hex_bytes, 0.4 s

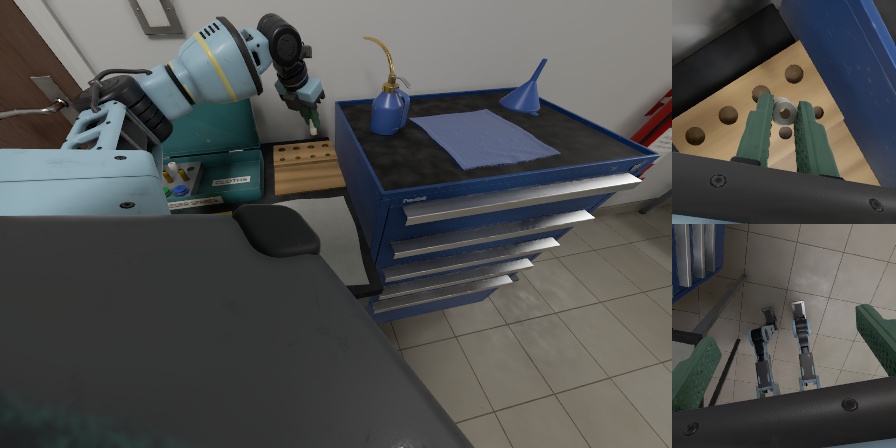R 367 48 40, 1 100 1, 58 0 -81, 110. L -67 286 640, 22 92 34, 84 0 -55, 18. Base. Head 54 49. Camera 394, 0 75 66, 100 0 0

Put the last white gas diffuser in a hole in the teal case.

8008008008008008000005D073571091C7E753AE08800800800800800
